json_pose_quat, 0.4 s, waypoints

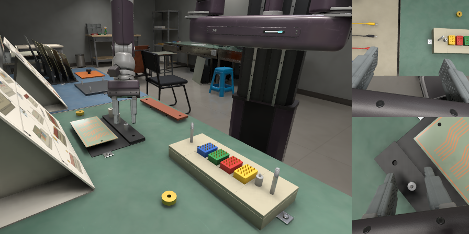R 364 -268 50, 32 32 -89, 70 -71 0, 42. L 301 377 352, 53 -23 -82, -40 -92 -1, 94. Base. Camera 749 232 324, -73 -56 -39, -62 79 2
{"right": {"position": [0.364, -0.268, 0.050], "rotation": [0.091, -0.899, -0.368, -0.217], "gripper": 0.042}, "left": {"position": [0.301, 0.377, 0.352], "rotation": [0.059, 0.932, -0.196, 0.298], "gripper": 0.094}, "base": [0.000, 0.000, 0.000]}

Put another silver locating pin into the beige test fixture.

{"right": {"position": [0.363, -0.268, 0.040], "rotation": [0.089, -0.900, -0.368, -0.218]}}
